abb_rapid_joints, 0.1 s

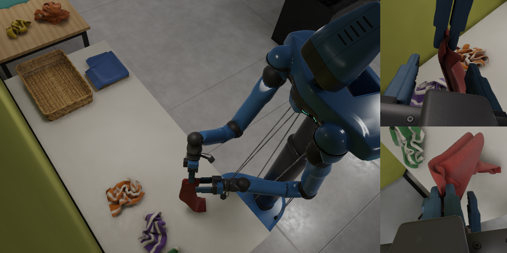R joints -20 22 103 25 -103 49, 543 46 1111, 16 49 -86, -28 -81 -51, 8. L joints -20 -19 113 159 10 169, 514 71 1083, 95 -29 -10, -29 -80 -52, 64. Torso joints 811. Base. Camera 845 631 2554, -22 -51 -83, -95 29 8
T_ROB_R: MoveAbsJ [-19.7,22.0,102.7,24.6,-103.2,49.1], vmax, fine, tool0;
T_ROB_R: g_MoveTo 7.6;
T_ROB_L: MoveAbsJ [-20.2,-19.2,113.1,159.4,10.0,169.3], vmax, fine, tool0;
T_ROB_L: g_MoveTo 64.5;
Set_torso [811.1];
Set_base [0.0,0.0,0.0];

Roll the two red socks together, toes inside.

T_ROB_R: MoveAbsJ [-19.7,22.0,102.7,24.6,-103.2,49.0], vmax, fine, tool0;
T_ROB_R: g_MoveTo 8.1;
T_ROB_L: MoveAbsJ [-19.7,-14.9,109.3,162.7,10.0,166.0], vmax, fine, tool0;
Set_base [-0.1,-0.1,0.0];
